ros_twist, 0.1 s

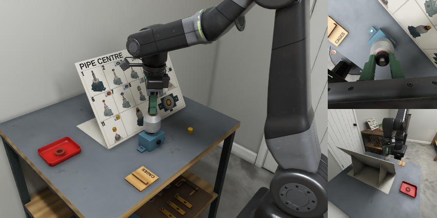R 529 6 150, 0 0 -100, 76 -65 0, 26. Base. Camera 12 556 598, 56 -65 -51, -74 -67 5

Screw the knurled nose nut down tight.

twist: {linear: {x: 0.003, y: -0.002, z: -0.002}, angular: {x: 0.00, y: -0.02, z: -2.08}}
gripper: {position: 0.000}
cmd_vel: {linear: {x: 0.000, y: 0.000}, angular: {z: 0.00}}
